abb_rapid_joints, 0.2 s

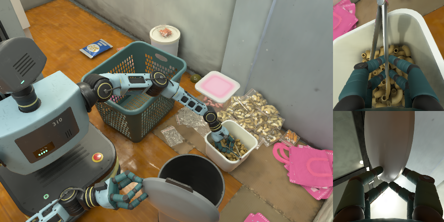R joints 66 36 -84 124 -43 -40 9, 476 86 515, 64 71 29, -72 69 -11, 29, tips 19 -18 130, 19 27 131, -19 8 127, -19 -8 127. L joints 19 69 -45 50 120 -26 14, 479 648 101, 61 7 -79, -30 -90 -32, 0, tips 19 5 130, 19 -8 131, -19 -6 130, -19 6 130. Torso joints 49. Camera 758 -119 1241, -45 48 -75, 72 69 2
T_ROB_R: MoveAbsJ [66.0,35.9,-84.3,124.0,-43.4,-39.7,9.1], vmax, fine, tool0;
T_ROB_R: g_MoveTo 29.1;
T_ROB_R: Set_thumb [18.6,-18.3,130.3];
T_ROB_R: Set_index [18.6,27.0,130.6];
T_ROB_R: Set_middle [-18.6,8.3,127.0];
T_ROB_R: Set_ring [-18.6,-8.4,127.1];
T_ROB_L: MoveAbsJ [19.5,68.9,-45.3,50.1,120.1,-25.9,14.0], vmax, fine, tool0;
T_ROB_L: g_MoveTo 0.0;
T_ROB_L: Set_thumb [18.6,5.1,130.3];
T_ROB_L: Set_index [18.6,-8.2,130.6];
T_ROB_L: Set_middle [-18.6,-6.2,130.3];
T_ROB_L: Set_ring [-18.6,6.2,130.2];
Set_torso [49.0];

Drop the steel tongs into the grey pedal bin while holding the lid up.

T_ROB_R: MoveAbsJ [66.1,36.0,-84.2,123.8,-43.5,-39.3,9.3], vmax, fine, tool0;
T_ROB_R: g_MoveTo 14.5;
T_ROB_R: Set_thumb [18.6,-12.7,128.9];
T_ROB_R: Set_index [18.6,12.8,126.8];
T_ROB_R: Set_middle [-18.6,7.8,126.8];
T_ROB_R: Set_ring [-18.6,-7.9,126.8];
T_ROB_L: MoveAbsJ [19.4,69.9,-45.5,51.2,119.9,-25.8,15.0], vmax, fine, tool0;
T_ROB_L: Set_thumb [18.6,-14.2,118.4];
T_ROB_L: Set_index [18.6,21.4,110.5];
T_ROB_L: Set_middle [-18.6,21.4,111.3];
T_ROB_L: Set_ring [-18.6,-21.9,111.3];
